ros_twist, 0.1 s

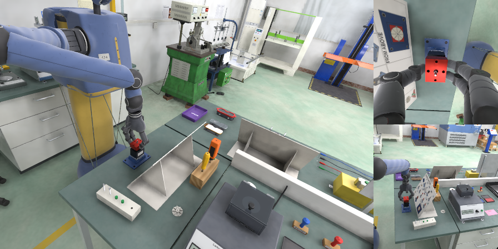R 637 -236 125, 1 7 -100, -100 -1 -1, 42, tips 0 -32 176, 15 32 178, -15 32 178. Base. Camera 1222 -787 826, -40 72 -57, 81 57 15

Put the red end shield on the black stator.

twist: {linear: {x: 0.003, y: 0.017, z: -0.001}, angular: {x: -0.35, y: 0.01, z: -0.08}}
gripper: {position: 0.027}
thumb: {thumb_x: 0.000, thumb_y: 0.000, thumb_z: 0.000}
index: {index_x: 0.000, index_y: 0.000, index_z: 0.000}
middle: {middle_x: 0.000, middle_y: 0.000, middle_z: 0.000}
cmd_vel: {linear: {x: 0.000, y: 0.000}, angular: {z: 0.00}}
